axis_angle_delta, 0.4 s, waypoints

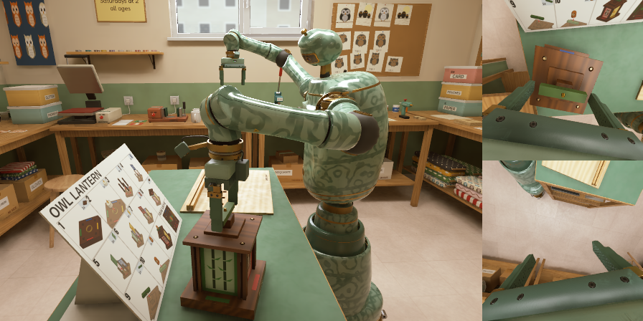R 505 -341 396, 1 2 -100, 82 57 2, 110. L 382 654 194, 2 0 -100, -13 -99 0, 104. Base. Camera 289 1186 481, 11 -94 -31, -99 -11 0

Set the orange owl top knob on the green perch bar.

right position: 0.0 0.0 0.0
left position: 0.1 -0.2 1.3; rotation: -0.17 0.20 -0.96 0.2
base: 0.0 0.0 0.0
